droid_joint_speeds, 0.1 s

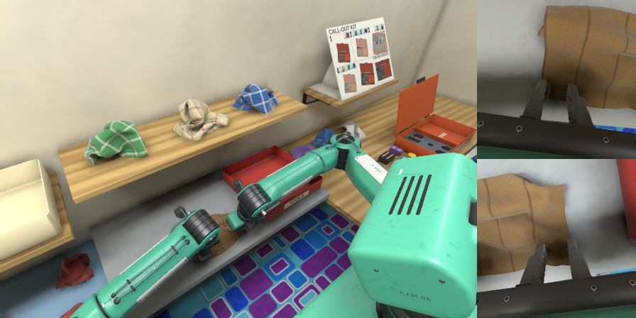R joints 87 27 -92 119 -114 90 -86, 521 -47 879, 35 -1 -94, -4 -100 0, 28. L joints 73 37 -76 123 61 -97 78, 521 115 879, 33 -2 -94, -4 -100 0, 28. Torso joints 544. Base. Camera 65 281 1605, 64 -46 -61, -59 -81 -1

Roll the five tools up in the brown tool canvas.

[-0.03, -0.01, -0.03, 0.02, -0.04, -0.01, 0.03, 0.74, -0.04, 0.01, -0.02, 0.02, -0.04, 0.02, 0.02, 0.74, 0.000, 0.000, 0.000, 0.00]
